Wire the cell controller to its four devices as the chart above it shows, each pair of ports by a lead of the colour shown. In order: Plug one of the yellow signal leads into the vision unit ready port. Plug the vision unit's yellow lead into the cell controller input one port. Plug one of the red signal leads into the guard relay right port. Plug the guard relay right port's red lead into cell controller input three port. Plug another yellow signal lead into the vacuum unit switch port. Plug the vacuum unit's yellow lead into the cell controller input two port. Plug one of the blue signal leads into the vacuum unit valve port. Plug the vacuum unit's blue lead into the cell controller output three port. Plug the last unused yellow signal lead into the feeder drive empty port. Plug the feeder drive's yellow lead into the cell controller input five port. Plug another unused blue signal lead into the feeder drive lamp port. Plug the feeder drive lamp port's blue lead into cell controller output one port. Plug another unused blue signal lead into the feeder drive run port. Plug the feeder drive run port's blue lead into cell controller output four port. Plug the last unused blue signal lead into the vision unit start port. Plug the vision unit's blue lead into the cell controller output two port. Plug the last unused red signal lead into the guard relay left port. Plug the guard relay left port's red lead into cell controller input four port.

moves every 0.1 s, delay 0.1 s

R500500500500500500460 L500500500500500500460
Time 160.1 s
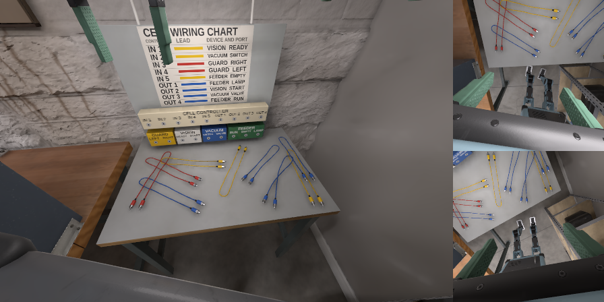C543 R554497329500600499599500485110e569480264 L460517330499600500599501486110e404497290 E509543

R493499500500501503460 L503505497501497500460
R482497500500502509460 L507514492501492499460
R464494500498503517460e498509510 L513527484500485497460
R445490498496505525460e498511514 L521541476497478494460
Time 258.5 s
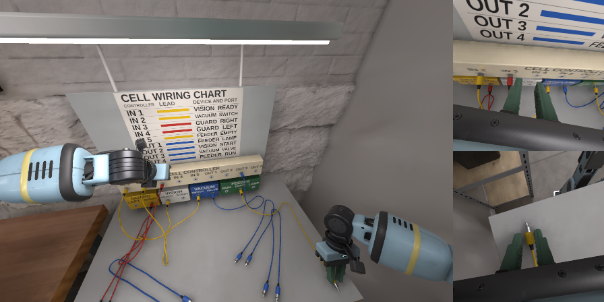C534 R589657291506591458401501486021e634582260 L442598355499574567600500501021e376545281 E500534

hold
R500500500500500500479
hold
hold
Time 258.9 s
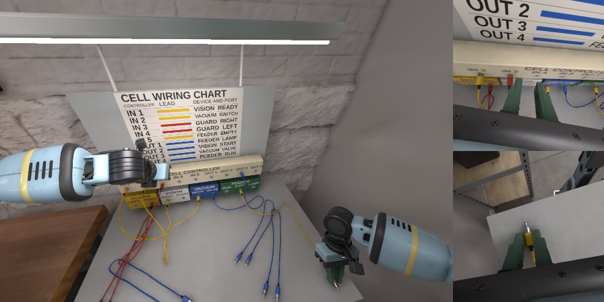C534 R590657291506591458401501486013e634582260 L442598355499574567600500501021e376545281 E500534

hold
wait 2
R499490501
R495479502500501500500
R479472509500507500500
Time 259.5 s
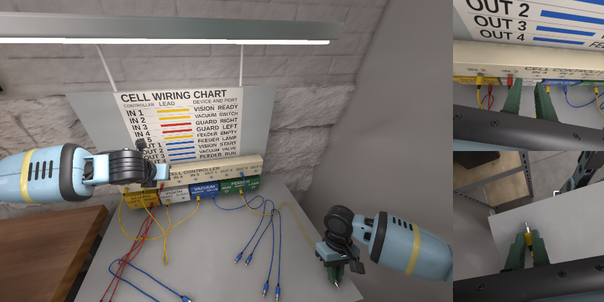C534 R589653292506591459401501487012e635581260 L442598355499574567600500501021e376545281 E500534

R462470516500514499500
R452474522499520498500
R448481524499523498500
R450486522499525499500
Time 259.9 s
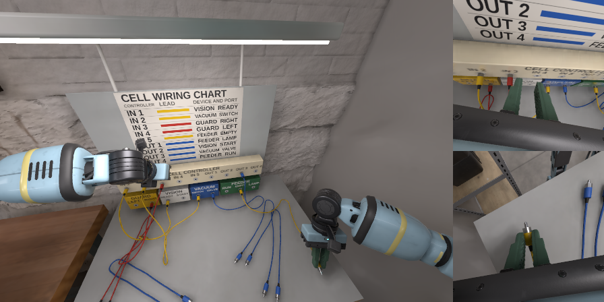C534 R570642300497591458401504514012e627585271 L442599355499574567600500501021e376545281 E500534

R453488520500527498500
R458489519499529498500
R461489518499530498500e484504515
R464490516498530498500
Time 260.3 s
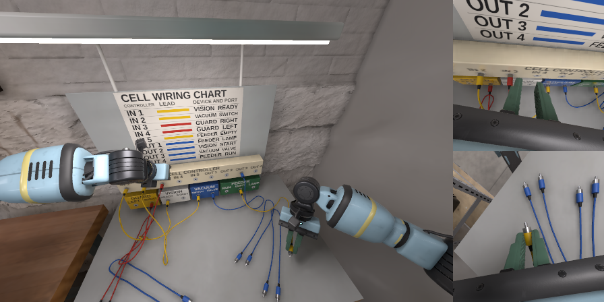C534 R551637308483591461416507553012e618589279 L442598355499574567600500501021e376545281 E500534

R467491515498530498500
R469492516498530499500
R470492515498530499500
R471492514498530499500
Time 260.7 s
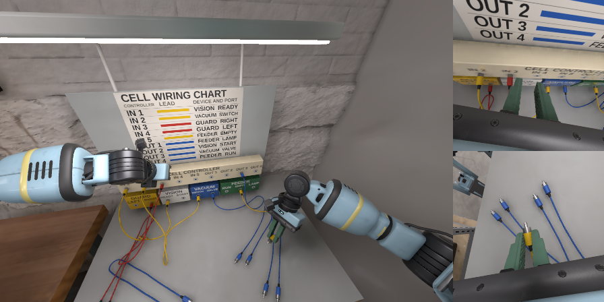C534 R537634315470590469447512584012e612591282 L442598355499574567600500501021e376545281 E500534

R472492514498530499500
R473493514497530499500
R473492514497530500500
R473492514497530500500
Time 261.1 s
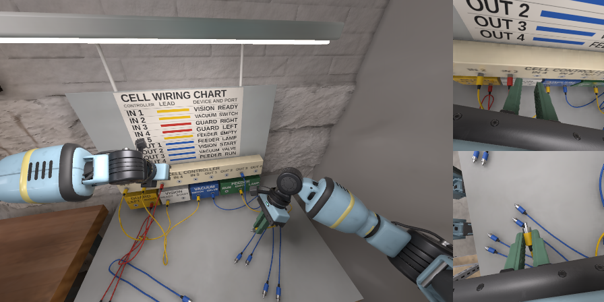C534 R525630321460590482489515598012e607593285 L442598355499574567600500501021e376545281 E500534

R473493514497530500500
R472492515497530501500
R472492516497530501500
R472492516497530501500
